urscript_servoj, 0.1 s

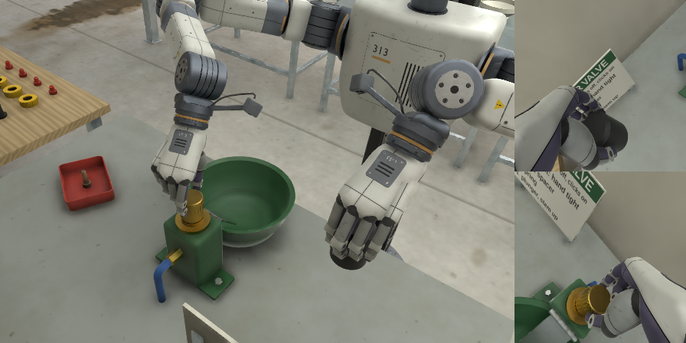R joints 107 49 -106 105 75 -56 45, 595 -177 977, -1 0 -100, 95 31 -1, 23, tips 15 20 124, 15 73 125, 7 43 65, -9 40 58, -21 40 53. L joints 105 41 -85 107 74 -80 58, 567 114 1073, 0 0 -100, -99 17 0, 47, tips 15 -13 124, 21 -75 125, 4 -76 125, -12 -68 122, -28 -70 110. Torso joints 636. Base. Camera 962 214 1508, -63 -42 -65, -59 81 5
servoj([1.8655, 0.8544, -1.8442, 1.8346, 1.3056, -0.9819, 0.7879]) # right
rq_move(195) # right
set_thumb([0.015, 0.020, 0.124]) # right
set_index([0.015, 0.073, 0.125]) # right
set_middle([0.007, 0.043, 0.065]) # right
set_ring([-0.009, 0.040, 0.058]) # right
set_little([-0.021, 0.040, 0.053]) # right
servoj([1.8258, 0.7083, -1.4877, 1.8670, 1.2848, -1.4031, 1.0177]) # left
rq_move(129) # left
set_thumb([0.015, -0.013, 0.124]) # left
set_index([0.021, -0.075, 0.125]) # left
set_middle([0.004, -0.076, 0.125]) # left
set_ring([-0.012, -0.068, 0.122]) # left
set_little([-0.028, -0.070, 0.110]) # left
set_torso([0.636])
set_base([0.000, 0.000, 0.0000])

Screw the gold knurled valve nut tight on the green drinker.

servoj([1.8960, 0.7566, -1.8750, 1.8721, 1.1424, -1.2220, 1.3301]) # right
rq_move(234) # right
set_thumb([0.018, 0.032, 0.123]) # right
set_index([0.016, 0.061, 0.123]) # right
set_middle([0.007, 0.044, 0.064]) # right
set_ring([-0.010, 0.040, 0.058]) # right
set_little([-0.021, 0.040, 0.052]) # right
servoj([1.8250, 0.7112, -1.4876, 1.8680, 1.2851, -1.4018, 1.0161]) # left
rq_move(170) # left
set_thumb([0.016, -0.039, 0.119]) # left
set_index([0.019, -0.061, 0.123]) # left
set_middle([0.005, -0.066, 0.123]) # left
set_ring([-0.012, -0.067, 0.121]) # left
set_base([0.000, 0.000, 0.0002])
